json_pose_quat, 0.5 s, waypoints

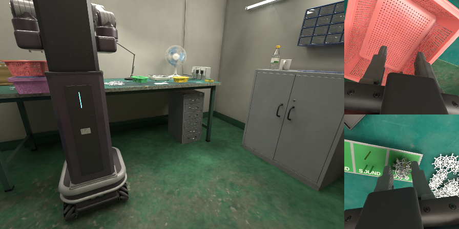R 509 -89 796, -1 0 -100, 37 -93 0, 34. L 326 245 1014, -1 0 -100, 19 -98 0, 50. Base. Camera -1108 -65 963, 84 -43 -32, -45 -89 2
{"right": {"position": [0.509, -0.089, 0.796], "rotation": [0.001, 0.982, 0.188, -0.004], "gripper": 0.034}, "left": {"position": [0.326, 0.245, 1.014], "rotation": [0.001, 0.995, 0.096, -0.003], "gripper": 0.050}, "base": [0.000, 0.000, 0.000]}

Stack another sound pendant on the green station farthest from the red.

{"right": {"position": [0.509, -0.089, 0.788], "rotation": [0.000, 0.982, 0.189, -0.003], "gripper": 0.028}, "left": {"rotation": [-0.002, 0.996, 0.095, 0.000]}, "base": [0.000, 0.001, 0.001]}
